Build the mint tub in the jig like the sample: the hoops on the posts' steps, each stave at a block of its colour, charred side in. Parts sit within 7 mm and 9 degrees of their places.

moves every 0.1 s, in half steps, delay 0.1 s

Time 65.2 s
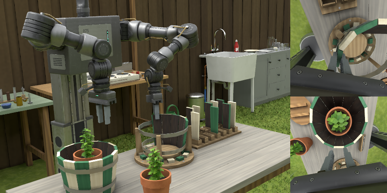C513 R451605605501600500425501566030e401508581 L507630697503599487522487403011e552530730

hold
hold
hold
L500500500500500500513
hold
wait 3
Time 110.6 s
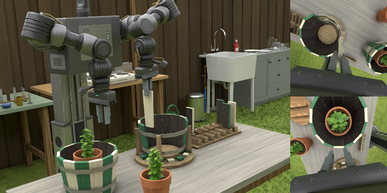C513 R451605605501600500425501566030e401509581 L496590650502600503438504422011e523498697

L495600496507500492500
L497600500505500494500
L498594501504500495500
L501582502505500496500
L501568502
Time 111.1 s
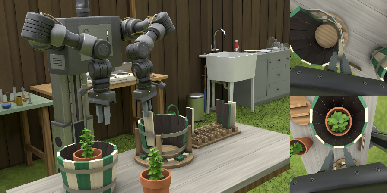C513 R451605605501600500425501566030e401509581 L495614649507599510438512422011e516515689

L501554502
L501542502
L501534502
L501530502
L500520503
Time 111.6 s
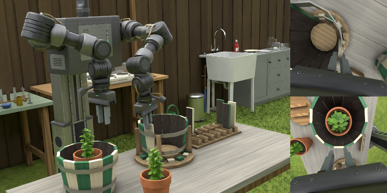C513 R451605605501600500425501566030e401509581 L496627649508599511438514423011e513525688

hold
hold
L500500500500500500513
hold
hold
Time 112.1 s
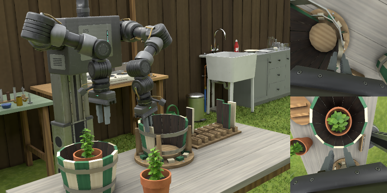C513 R451605605501600500425501566030e401509581 L496630650508599511438514423015e512527687

hold
hold
hold
L499476498
L499452498500500500503e504458499
L516432511500502500500
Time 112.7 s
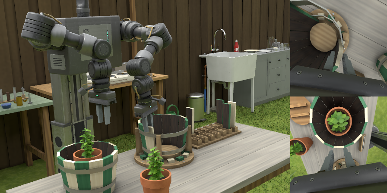C513 R451605605501600500425501566030e401509581 L496628649508599511438514423024e513527687

L538432534
L572450561498504501500
L596478580498506504500
L612494591498506504500
L613500592498506504500
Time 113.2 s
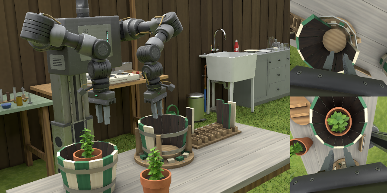C513 R451605605501600500425501566030e401509581 L510616661508599510436512425027e527514697

L609500593498506504503e587478597
L606500593497506502500e579478603
L606498590498506501500
L607500592498506501500
L612500591498506504500e564510624
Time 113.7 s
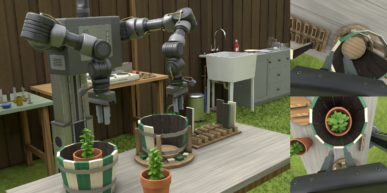C513 R451605605501600500425501566030e401509581 L536616684506600507431509428030e548510722

L610500592498506504500
L610502592497506502500
L607500592498506501503e533514616
L607498592497506502500
L609498590497506502500
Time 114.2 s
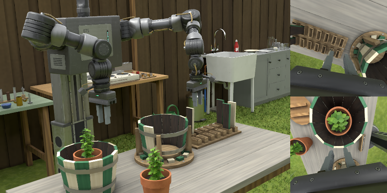C513 R451605605501600500425501566030e401509581 L562616707503600504428505431030e559512751

L609500590497506502500
L609502590498506501500e506522581
L609500590498506501500e503524570
L607502592498506501500e501516554
L608504589497506502500e501518534
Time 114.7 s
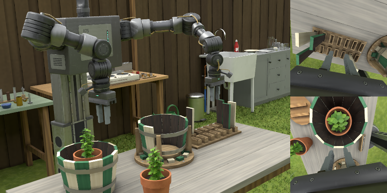C513 R451605605501600500425501566030e401509581 L589616730501600502424502435033e562516773

L597514582497506502500e502532519
L564542554e500542497
L531568527
L507570502
L500558497
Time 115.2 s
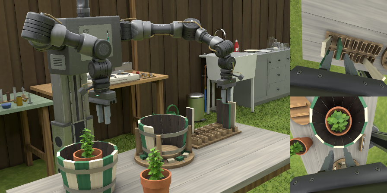C513 R451605605501600500425501566030e401509581 L605625744499600500422500437033e562524776

L498532497
hold
hold
hold
hold
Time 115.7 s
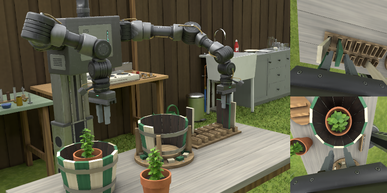C513 R451605605501600500425501566030e401509581 L605631744500600500422500437033e562529774

L500500500500500500467
L500500500
hold
hold
hold
hold
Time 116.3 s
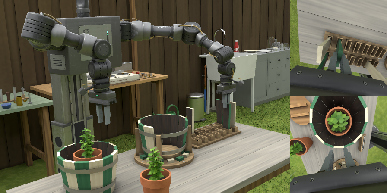C513 R451605605501600500425501566030e401509581 L605631744500600500422500437011e562529774

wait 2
L500476500
L500448500
L500412500
L497388500500502500500
L490370490500506500500
L477370480500516500500
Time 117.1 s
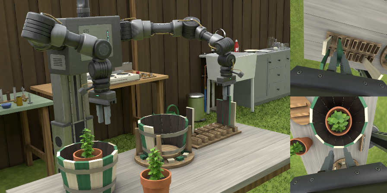C513 R451605605501600500425501566030e401509581 L605617744500600500422500438011e562520778

L455382457500532500500
L433404435501546502500
L418428419501558502500e493446478
L412448414501562502500e495456466
L409464413500564500500e495462456
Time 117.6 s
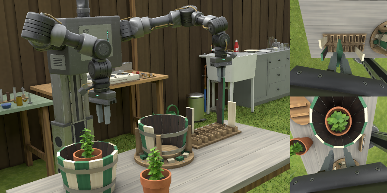C513 R451605605501600500425501566030e401509581 L594591732501600500408500462011e560504780

L409474413500564500500
L409482413500564500500
L409486413501564502500
L411490412500562503500
L411492412500564503500
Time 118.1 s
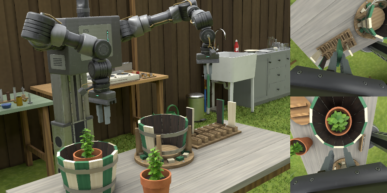C513 R451605605501600500425501566030e401509581 L572585711501600500401501515011e558497767

L412496414498564501500
L410498415500564500500e478482411
L410500415500562500500e473484408
L410498415500562500500e467484407
L412500414500562500500
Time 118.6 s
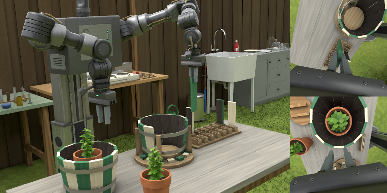C513 R451605605501600500425501566030e401508581 L551584690501600500423500563011e554493747

L412498414498562501500
L412500414498562501500
L413498415500562500500
L411498417500562500500
L411498417500562500500
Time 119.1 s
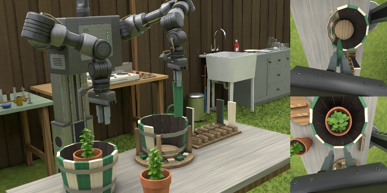C513 R451605605501600500425501566030e401508581 L530584668500600500466500594011e544491724

L414500417498562501500
L421500422500556500500
L436498438500546500500
L453498455499534498500
L477498477497518500500
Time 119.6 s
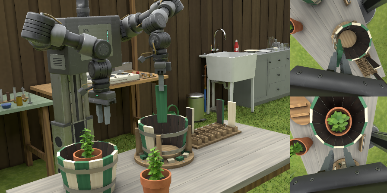C513 R451605605501600500425501566030e401508581 L510584649500600501514499599011e527491704

L491500492
hold
hold
hold
L502518499504500499500
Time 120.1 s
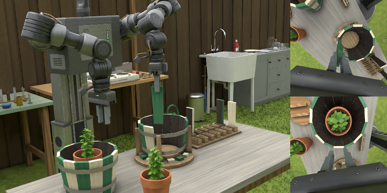C513 R451605605501600500425501566030e401508581 L507584646500600499522501598011e524491701

L502542496507500500500
L501568494512500499500
L500582493510500497500
L498594494510500497500
L498600494510500497500
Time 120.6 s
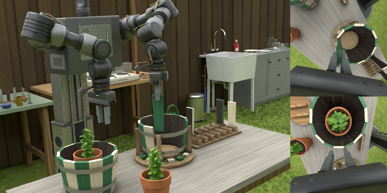C513 R451605605501600500425501566030e401508581 L507595645501600506522494597011e520499695

L498598497508500497500
L499592498506500498500
L501580502503500498500
L501570502503500498500
L502554503
